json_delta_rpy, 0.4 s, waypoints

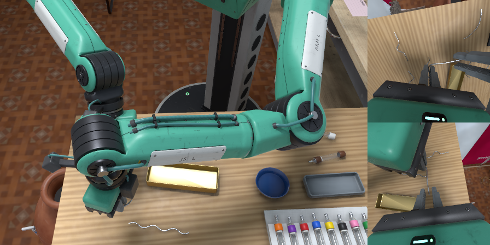R 669 170 968, 39 41 -83, 72 -70 -1, 18. L 720 231 971, 0 1 -100, -93 -37 -1, 5. Camera 852 488 1592, -47 -36 -80, -62 79 1

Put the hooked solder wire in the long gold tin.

{"right": {"position": {"x": 1.6, "y": 1.2, "z": -2.0}, "rotation": {"roll": 0.0, "pitch": -0.1, "yaw": 0.0}, "grip": 0.00}, "left": {"position": {"x": -0.2, "y": -0.7, "z": 0.7}, "rotation": {"roll": -0.2, "pitch": 0.3, "yaw": -0.1}}}
